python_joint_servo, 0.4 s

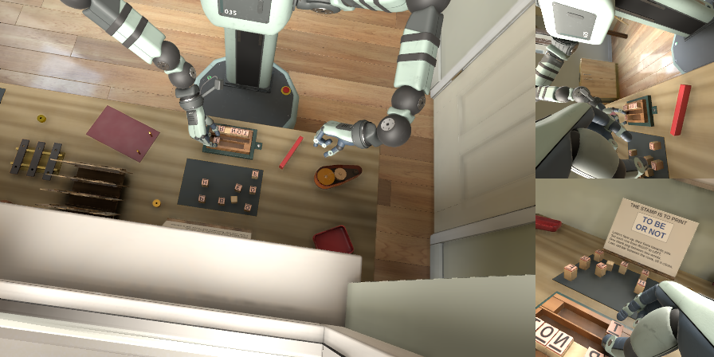R joints 124 26 43 129 23 35 10, 458 -27 48, 3 53 -85, 100 -5 1, 12, tips 13 22 104, 13 57 105, 6 36 58, -8 35 51. L joints 149 41 6 91 -16 -70 -136, 488 262 171, 38 -30 -88, 61 79 0, 13, tips 12 -21 104, 13 -58 105, 6 -36 62, -9 -34 55. Torso joints 589. Base. Camera 857 101 1026, -30 4 -95, -14 99 8
right.servo_j([2.168, 0.460, 0.751, 2.260, 0.396, 0.604, 0.167])
right.gripper.move(0.012)
right.move_thumb(0.013, 0.022, 0.104)
right.move_index(0.013, 0.057, 0.105)
right.move_middle(0.006, 0.036, 0.058)
right.move_ring(-0.008, 0.035, 0.051)
left.servo_j([2.595, 0.713, 0.104, 1.582, -0.273, -1.216, -2.379])
left.gripper.move(0.013)
left.move_thumb(0.012, -0.021, 0.104)
left.move_index(0.013, -0.058, 0.105)
left.move_middle(0.006, -0.036, 0.062)
left.move_ring(-0.009, -0.034, 0.055)
torso.move(0.589)
base.move(0.000, 0.000, 0.000)

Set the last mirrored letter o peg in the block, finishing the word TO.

right.servo_j([2.202, 0.356, 0.810, 2.074, 0.449, 0.447, 0.241])
right.gripper.move(0.013)
right.move_index(0.012, 0.057, 0.105)
right.move_middle(0.006, 0.036, 0.062)
right.move_ring(-0.008, 0.034, 0.055)
left.servo_j([2.593, 0.713, 0.106, 1.579, -0.273, -1.217, -2.379])
left.move_thumb(0.013, -0.022, 0.104)
